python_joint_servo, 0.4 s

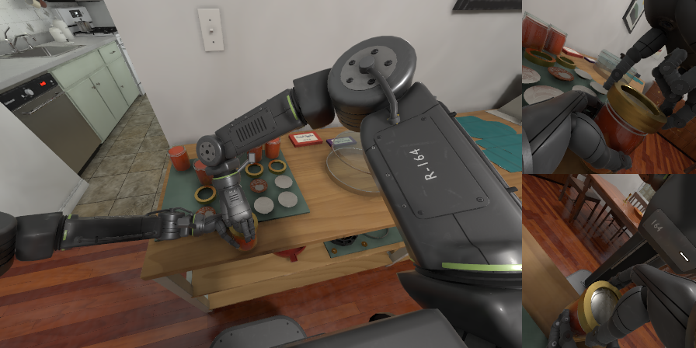R joints 117 4 -127 94 151 -81 -134, 368 -15 868, 0 0 -100, -97 -24 0, 69, tips 12 -1 105, 20 81 107, 5 80 105, -9 36 47, -18 35 43. L joints 83 41 -124 107 24 28 118, 369 -11 808, -64 -71 -29, -74 67 0, 63, tips 13 -2 105, 17 -78 105, 3 -79 105, -10 -78 102, -23 -76 91. Torso joints 607. Base. Head -11 45. Camera 133 -14 1280, 69 -14 -71, -19 -98 0
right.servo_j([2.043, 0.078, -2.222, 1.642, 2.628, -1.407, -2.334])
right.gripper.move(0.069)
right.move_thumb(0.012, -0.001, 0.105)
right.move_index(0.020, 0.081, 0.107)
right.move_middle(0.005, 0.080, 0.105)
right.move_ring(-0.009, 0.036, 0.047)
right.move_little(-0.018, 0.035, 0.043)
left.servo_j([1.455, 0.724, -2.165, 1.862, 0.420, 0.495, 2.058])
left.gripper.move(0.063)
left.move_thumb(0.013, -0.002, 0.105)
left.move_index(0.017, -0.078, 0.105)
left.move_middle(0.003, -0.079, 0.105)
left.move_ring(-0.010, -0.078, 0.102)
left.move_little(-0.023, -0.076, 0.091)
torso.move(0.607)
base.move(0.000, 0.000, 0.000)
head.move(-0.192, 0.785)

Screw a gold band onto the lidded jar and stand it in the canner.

right.servo_j([2.028, 0.088, -2.207, 1.645, 2.610, -1.411, -2.319])
right.gripper.move(0.054)
right.move_thumb(0.013, 0.032, 0.103)
right.move_index(0.019, 0.068, 0.108)
right.move_middle(0.005, 0.060, 0.102)
right.move_ring(-0.009, 0.035, 0.047)
left.servo_j([1.457, 0.725, -2.166, 1.865, 0.421, 0.494, 2.060])
left.gripper.move(0.049)
left.move_thumb(0.013, -0.038, 0.099)
left.move_index(0.017, -0.060, 0.105)
left.move_middle(0.003, -0.069, 0.104)
left.move_ring(-0.010, -0.072, 0.102)
